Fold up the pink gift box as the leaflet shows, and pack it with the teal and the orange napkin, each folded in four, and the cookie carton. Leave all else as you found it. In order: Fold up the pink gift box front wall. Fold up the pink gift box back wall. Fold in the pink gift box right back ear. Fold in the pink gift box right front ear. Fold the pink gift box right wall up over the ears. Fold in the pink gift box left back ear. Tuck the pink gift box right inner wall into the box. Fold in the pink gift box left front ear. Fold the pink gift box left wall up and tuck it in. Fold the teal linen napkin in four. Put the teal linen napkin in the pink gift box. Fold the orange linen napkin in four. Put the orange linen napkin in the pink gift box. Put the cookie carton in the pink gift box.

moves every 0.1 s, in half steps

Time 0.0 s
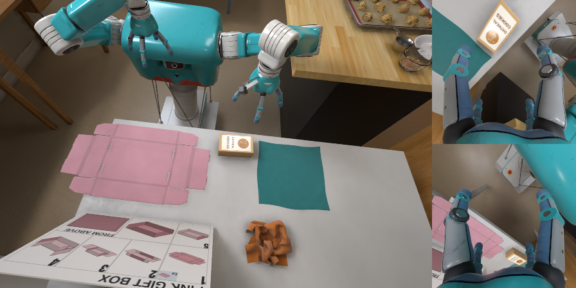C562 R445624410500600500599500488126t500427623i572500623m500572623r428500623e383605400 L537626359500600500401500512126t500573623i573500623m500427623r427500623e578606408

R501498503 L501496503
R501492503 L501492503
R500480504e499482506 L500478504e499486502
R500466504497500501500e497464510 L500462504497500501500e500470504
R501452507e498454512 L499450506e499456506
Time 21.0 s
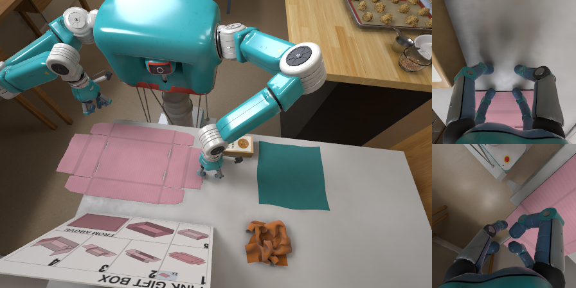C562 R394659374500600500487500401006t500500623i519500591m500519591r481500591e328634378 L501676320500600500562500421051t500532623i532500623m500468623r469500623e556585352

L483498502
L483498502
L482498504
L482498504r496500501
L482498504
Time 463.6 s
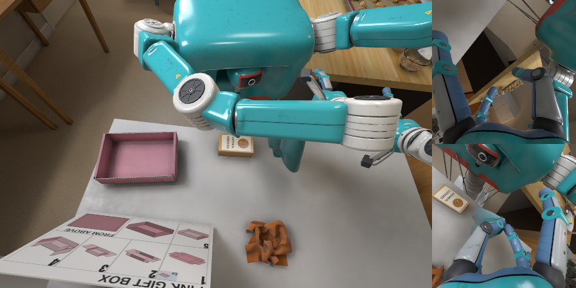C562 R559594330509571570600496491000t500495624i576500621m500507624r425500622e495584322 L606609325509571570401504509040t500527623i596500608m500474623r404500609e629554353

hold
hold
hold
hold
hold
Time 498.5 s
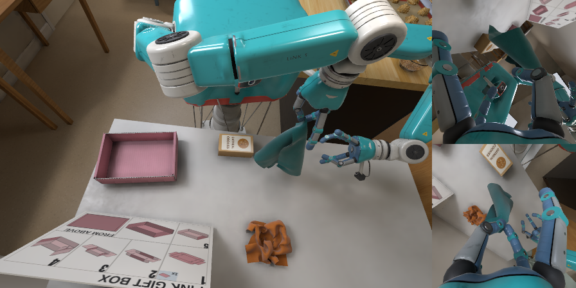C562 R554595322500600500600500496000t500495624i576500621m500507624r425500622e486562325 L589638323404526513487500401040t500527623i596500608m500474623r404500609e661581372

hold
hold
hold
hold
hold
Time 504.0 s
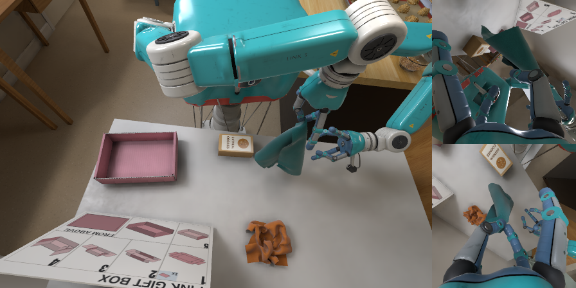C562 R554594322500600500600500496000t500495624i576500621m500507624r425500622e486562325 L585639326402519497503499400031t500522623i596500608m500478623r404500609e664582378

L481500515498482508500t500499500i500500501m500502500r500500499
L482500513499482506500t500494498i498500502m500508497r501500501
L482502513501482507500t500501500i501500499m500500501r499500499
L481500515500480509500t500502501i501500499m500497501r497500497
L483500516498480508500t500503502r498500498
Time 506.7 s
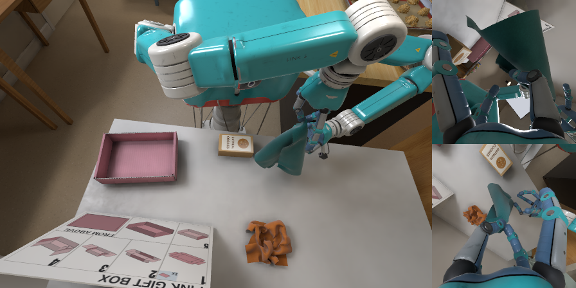C562 R554594322500600500600500496000t500495624i576500621m500507624r425500622e486563326 L567642330407505465535501406028t500521623i596500608m500479623r404500608e667596381

L492498494
L490498493
L491498491
L493498492498500499500
L491498495
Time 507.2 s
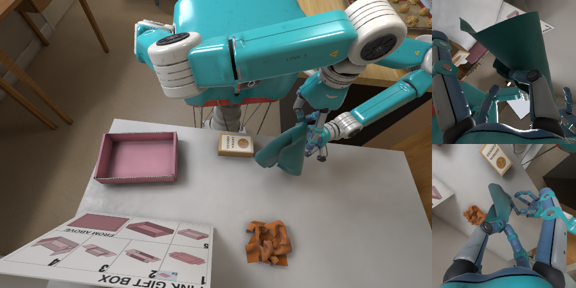C562 R554594322500600500600500496000t500495624i576500621m500507624r425500622e486563325 L565642328407505465535500406028t500521623i596500608m500479623r404500608e666597378

L489496499
L488496501
L487496500
L487496500
L488496501
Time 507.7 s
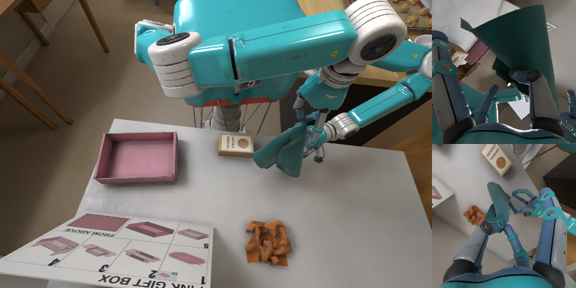C562 R554595322500600500600500496000t500495624i576500621m500507624r425500622e486563325 L561642327406505465535500406028t500521623i596500608m500479623r404500608e665599376

L488496501
L489496499
L493498501
L497498501
hold
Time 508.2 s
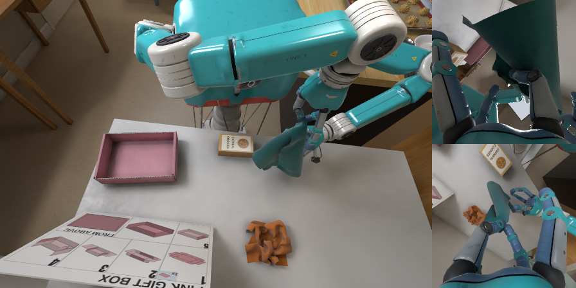C562 R554595322500600500600500496000t500495624i576500621m500507624r425500622e486563325 L559642327406505465535500406028t500521623i596500608m500479623r404500608e665601374

hold
hold
hold
hold
hold
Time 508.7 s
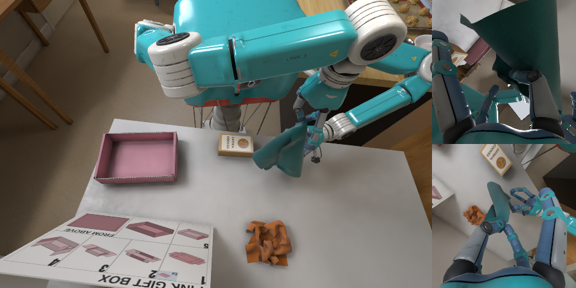C562 R554594322500600500600500496000t500495624i576500621m500507624r425500622e486563325 L559642327406505465535500406028t500521623i596500608m500479623r404500608e665601374

hold
hold
hold
hold
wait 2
Lt500494500m500504501
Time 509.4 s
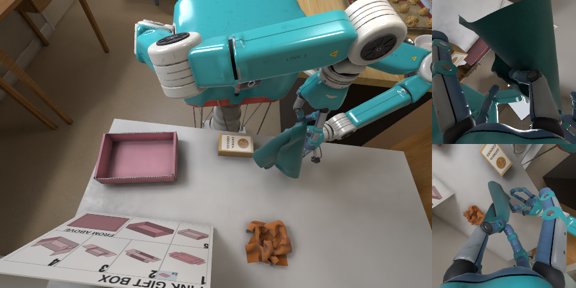C562 R554594322500600500600500496000t500495624i575500621m500507624r425500622e486563325 L559642327406505465535500406028t500521623i596500608m500479623r404500608e665601374

hold
Lt500494500m500504500
Lt500494500m500506500
Lt500494500m500506500
Lt500494500
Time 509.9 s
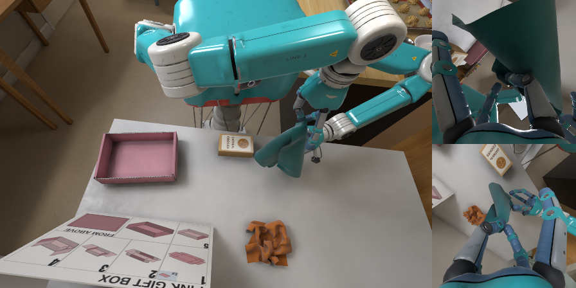C562 R554594322500600500600500496000t500495624i576500621m500507624r425500622e486563325 L559642327407505465535500406011t500511624i596500608m500486624r404500608e665601374

Lt500494500m500506500
Lt500494500m500506500
Lt500494500m500506500
Lm500507499
Lt500494499m500508501
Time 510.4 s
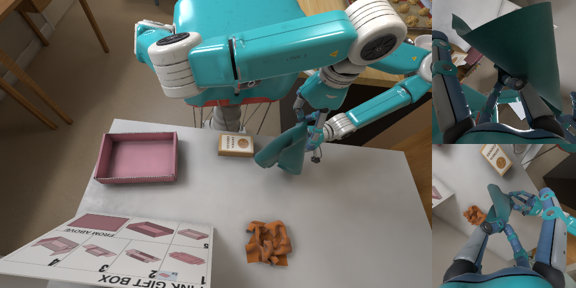C562 R554594322500600500600500496000t500495624i575500621m500507624r425500622e486563325 L559642327407505465535500406000t500505625i596500608m500492625r404500608e665601374

Lm500509501
Lm500510499
Lt500490495i499500501m500516492r502500501
Lt500485491i497500503m500525486r505500504
Lt500481488i495500504m500530482r505500504
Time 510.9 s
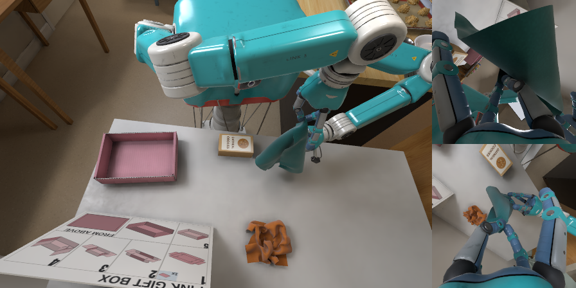C562 R554594322500600500600500496000t500495624i575500621m500507624r425500622e486563325 L559642327407505465535500406000t500503625i595500610m500493628r407500611e665601374

Li495500504r505500504
Li495500504r505500504
Li495500504r505500504
Li494500504r506500504
Li494500504r506500504
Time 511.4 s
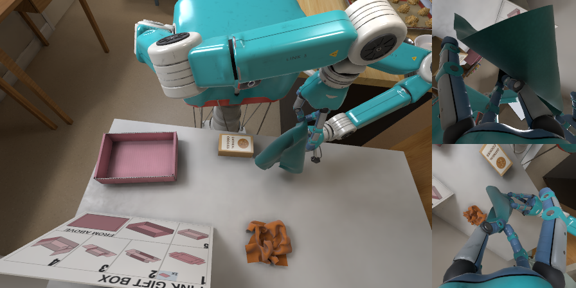C562 R554594322500600500600500496000t500495624i576500621m500507624r425500622e486563325 L559642327407505465535500406000t500504625i587500616m500494628r414500616e665601374

Li494500504r506500503
Li494500503r506500503
Li494500503r506500503
Li495500503r505500503
Li495500503r504500502
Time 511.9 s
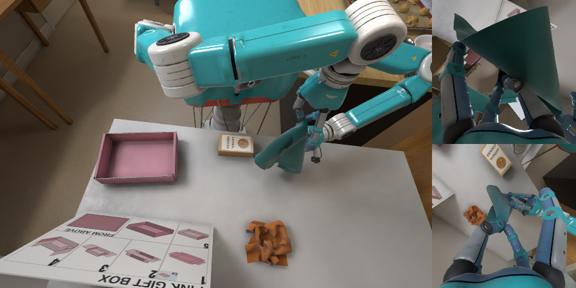C562 R554594322500600500600500496000t500495624i575500621m500507624r425500622e486563325 L559642327407505465535500406000t500504625i579500620m500494628r421500620e665601374

Li496500502r503500502
Li498500501
Li499500500
R501496503 L505496503502502496500i499500500
R500498504500502500500e498492504 L514494503502506492500
R501500507e497488505 L520494504503508490500
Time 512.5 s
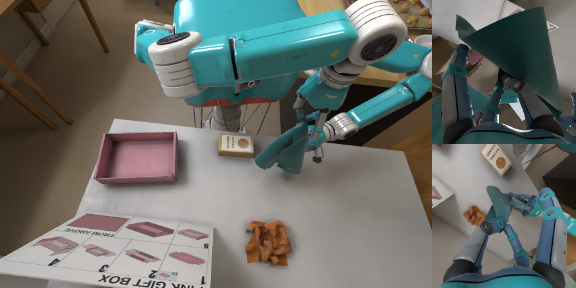C562 R554595322500600500600500496000t500495624i576500621m500507624r425500622e486562326 L561642327406508467533500406000t500504625i575500622m500494628r424500622e665598375

R502500505e497488505 L523494503504508488500
R502502505e501494503 L523494503505508487500
R502502505 L526494503504510484500
R502502508500502500500 L528492503505510482500
R502500508 L529490504505510482500
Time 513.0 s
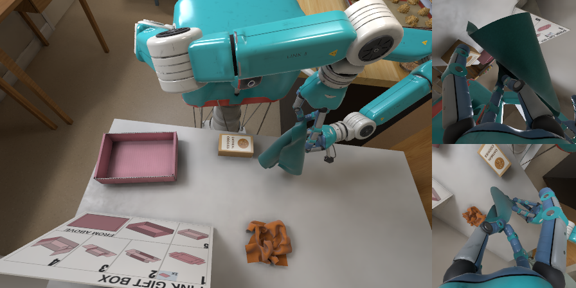C562 R555596323500600500600500495000t500495624i576500621m500507624r425500622e486561326 L568641328406522475526500403000t500504625i575500622m500493628r424500622e664586378

R502502508 L528490506505512482500
R502502508 L529488504503512481500
R501504510500502500500 L530486503504512480500
R501504510 L531486505505512478500e493464517
R502504508 L531486505503512477500e498470521
